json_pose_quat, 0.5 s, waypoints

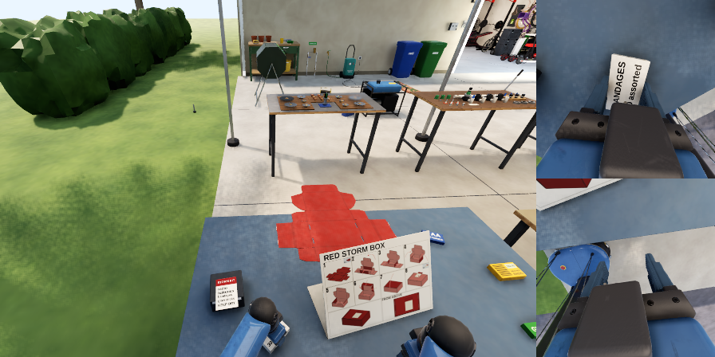R 298 -429 930, 11 -11 -99, -1 -99 11, 68. L 459 -75 803, 13 -16 -98, -78 -62 0, 57. Base. Head -8 36. Camera 117 -12 1698, 80 -11 -59, -13 -99 0
{"right": {"position": [0.298, -0.429, 0.930], "rotation": [0.054, 0.997, -0.001, 0.055], "gripper": 0.068}, "left": {"position": [0.459, -0.075, 0.803], "rotation": [0.045, 0.896, -0.432, 0.092], "gripper": 0.057}, "base": [0.000, 0.000, 0.000], "head": [-0.132, 0.628]}

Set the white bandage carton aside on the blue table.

{"left": {"position": [0.436, -0.066, 0.893], "gripper": 0.052}}
